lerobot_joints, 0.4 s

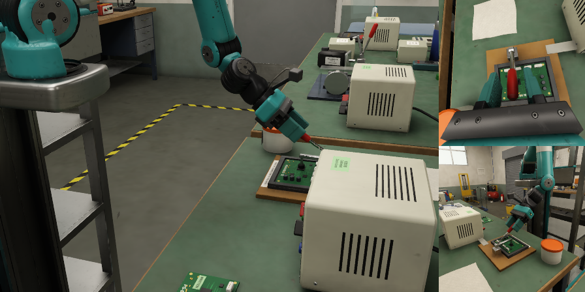R joints -58 65 106 43 -18 62, 638 220 121, 77 0 -64, 0 -100 0, 40. Torso joints 832. Camera 780 -763 495, -30 87 -39, 95 32 -2
{"j1.pos": -57.7, "j2.pos": 65.5, "j3.pos": 106.3, "j4.pos": 43.0, "j5.pos": -18.4, "j6.pos": 61.6, "grip.pos": 42, "t1.pos": 831.5}

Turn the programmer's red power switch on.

{"j1.pos": -61.8, "j2.pos": 59.4, "j3.pos": 115.2, "j4.pos": 44.9, "j5.pos": -13.7, "j6.pos": 63.9, "grip.pos": 42, "t1.pos": 831.3}
